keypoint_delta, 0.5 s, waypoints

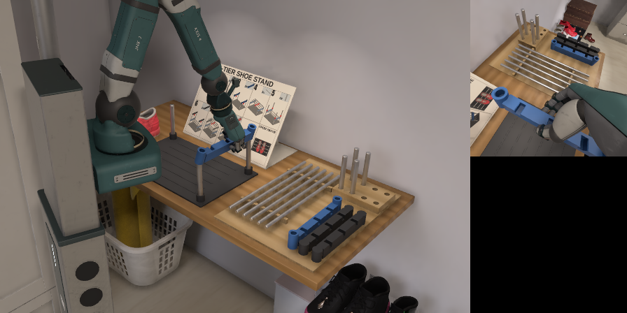R -1 755 1480, -16 77 61, 59 57 -57, 22, tips 15 29 124, 24 64 125, 7 67 125. Base. Camera 929, 1 48 88, 100 -2 0

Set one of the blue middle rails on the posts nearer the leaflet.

R499500501499497503507503496t500497500i500503500m500503500 B501500500
